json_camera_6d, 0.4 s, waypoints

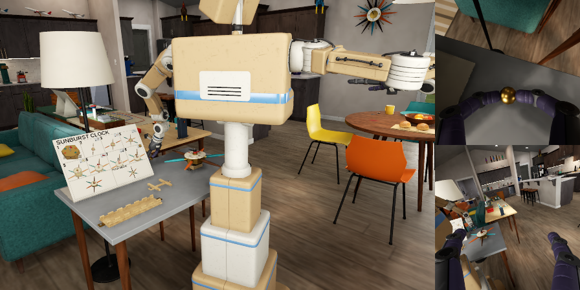R 580 -239 1155, -55 -11 83, 83 8 56, 126, tips 0 -74 146, 0 74 147. L -403 84 1730, -38 77 51, 42 -34 84, 20, tips 0 19 129, 0 -17 130. Base. Camera 637, -2 -95 -31
{"right": {"position": [0.580, -0.239, 1.155], "rotation": [0.129, -0.991, -0.046, 0.827, 0.082, 0.556], "gripper": 0.126, "thumb": [0.000, -0.074, 0.146], "index": [0.000, 0.074, 0.147]}, "left": {"position": [-0.403, 0.084, 1.730], "rotation": [-0.824, -0.534, 0.190, 0.416, -0.344, 0.842], "gripper": 0.020, "thumb": [0.000, 0.019, 0.129], "index": [0.000, -0.017, 0.130]}, "base": [0.000, 0.000, 0.000]}

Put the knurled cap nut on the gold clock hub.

{"right": {"position": [0.580, -0.239, 1.155], "rotation": [0.129, -0.991, -0.047, 0.827, 0.081, 0.556], "gripper": 0.126, "thumb": [0.000, -0.074, 0.146], "index": [0.000, 0.074, 0.147]}, "left": {"position": [-0.360, 0.055, 1.724], "rotation": [-0.972, -0.148, -0.184, -0.073, -0.553, 0.830], "gripper": 0.005, "thumb": [0.000, 0.014, 0.127], "index": [0.000, -0.008, 0.126]}, "base": [0.000, 0.000, 0.000]}
